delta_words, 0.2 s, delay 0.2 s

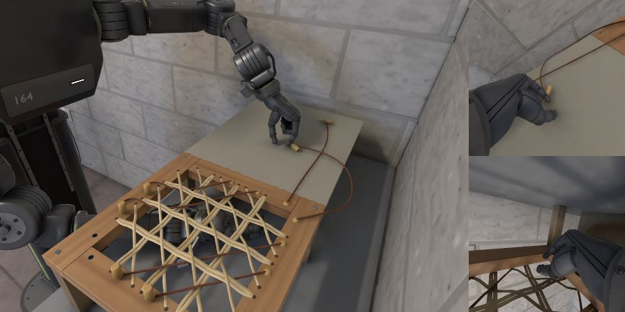R 64 404 357, 53 -70 -49, 85 44 28, 6, tips 13 26 105, 13 53 106, 5 36 62, -8 34 55, -18 33 50. L 130 359 600, -3 99 -10, -96 -1 27, 10, tips 13 -23 104, 13 -55 105, 5 -36 63, -8 -34 56, -18 -33 50. Base. Camera 1261, 2 56 83, 100 -3 0

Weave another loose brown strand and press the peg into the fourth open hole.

Rt500500500i500500500m500500500r500500500l500500500 L right 10 up 12 away 4 tipaway 0 close 1t500500500i500500501m500500499r500500500l500500500 B500500500
